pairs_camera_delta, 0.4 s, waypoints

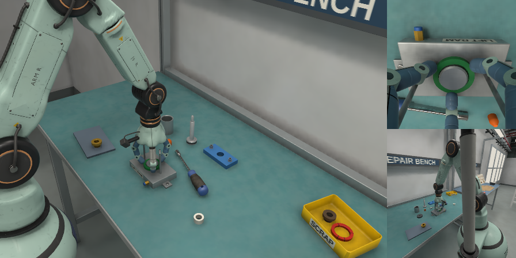R -130 106 1085, -3 83 55, -17 -55 82, 50, tips 0 -30 146, 31 17 146, -29 17 146. Base. Camera 1591, 3 -83 -55

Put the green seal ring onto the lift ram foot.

position x=-1 y=+1 z=+1 grip=-15 thumb thumb_x=+0 thumb_y=+3 thumb_z=-1 index index_x=-5 index_y=-2 index_z=-1 middle middle_x=+5 middle_y=-2 middle_z=-1
